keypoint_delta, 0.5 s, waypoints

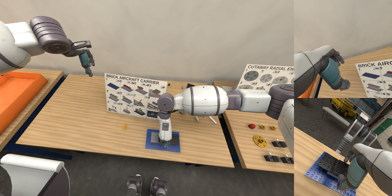R 106 668 176, 0 100 0, -11 0 -99, 33, tips 24 22 139, 24 94 140, 8 56 79. L -321 383 481, 0 100 0, 24 0 -97, 69, tips 21 -13 153, 30 -103 155, 6 -102 154. Base. Camera 734, 0 81 58, 100 0 0

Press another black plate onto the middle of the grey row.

R491505499517499483521499513t500507498i501493498m500500500 L500501500498499504501499496t500500500m500500500 B500500500
